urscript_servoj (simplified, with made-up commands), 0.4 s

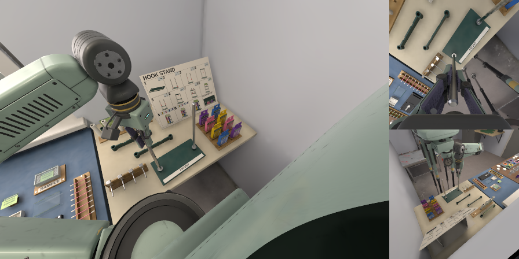R joints -62 103 54 134 55 104 149, 497 -43 253, 0 0 -100, -77 -64 0, 9. Torso joints 617. Base. Camera 219 -42 591, 53 -35 -77, -56 -83 0
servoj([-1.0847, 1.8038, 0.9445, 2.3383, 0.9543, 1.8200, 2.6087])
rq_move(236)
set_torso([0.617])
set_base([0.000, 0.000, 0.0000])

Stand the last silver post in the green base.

servoj([-1.1506, 1.8998, 0.9778, 2.3327, 0.9190, 1.7303, 2.2734])
rq_move(203)
